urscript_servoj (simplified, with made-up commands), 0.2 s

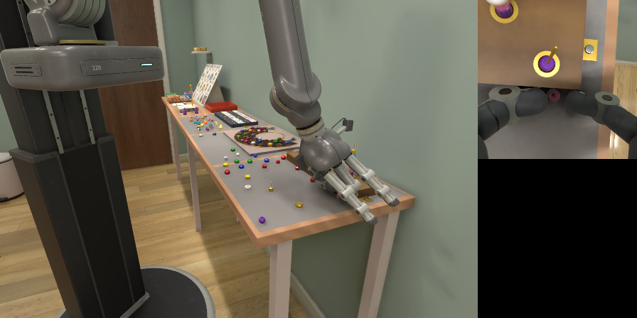R joints -25 58 -5 110 -34 -21 106, 596 254 815, 35 30 -89, 79 -61 10, 16, tips 0 -22 159, 30 124 157, 0 18 160, -30 124 157. Torso joints 877. Base. Camera 693 -368 1138, -49 79 -36, 86 51 -3
servoj([-0.4413, 1.0100, -0.0797, 1.9187, -0.5974, -0.3732, 1.8547])
rq_move(229)
set_thumb([0.000, -0.022, 0.159])
set_index([0.030, 0.124, 0.157])
set_middle([0.000, 0.018, 0.160])
set_ring([-0.030, 0.124, 0.157])
set_torso([0.877])
set_base([0.000, 0.000, 0.0000])

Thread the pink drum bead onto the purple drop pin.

servoj([-0.4445, 1.0208, -0.0830, 1.9133, -0.5865, -0.3805, 1.8508])
rq_move(241)
set_thumb([0.000, -0.018, 0.159])
set_index([0.030, 0.124, 0.158])
set_middle([0.000, 0.013, 0.160])
set_ring([-0.030, 0.125, 0.157])
set_base([0.000, 0.000, 0.0005])
